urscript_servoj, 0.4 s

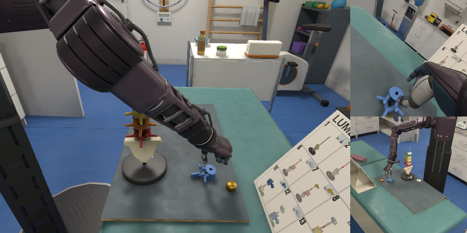R joints -25 69 -21 90 8 -20 92, 331 -456 82, 8 15 -98, 86 -51 -1, 24, tips 13 14 104, 13 65 105, 5 37 62, -9 33 55, -18 33 50. Torso joints 753. Base. Camera -80 -731 525, 57 63 -53, 75 -67 2
servoj([-0.4302, 1.2078, -0.3596, 1.5650, 0.1470, -0.3453, 1.6056])
rq_move(178)
set_thumb([0.013, 0.014, 0.104])
set_index([0.013, 0.065, 0.105])
set_middle([0.005, 0.037, 0.062])
set_ring([-0.009, 0.033, 0.055])
set_little([-0.018, 0.033, 0.050])
set_torso([0.753])
set_base([0.000, 0.000, 0.0000])

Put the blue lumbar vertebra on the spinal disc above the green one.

servoj([-0.3413, 1.1364, -0.4242, 1.4818, 0.1458, -0.3234, 1.5492])
rq_move(177)
set_index([0.013, 0.066, 0.106])
set_middle([0.005, 0.037, 0.061])
set_little([-0.018, 0.033, 0.049])
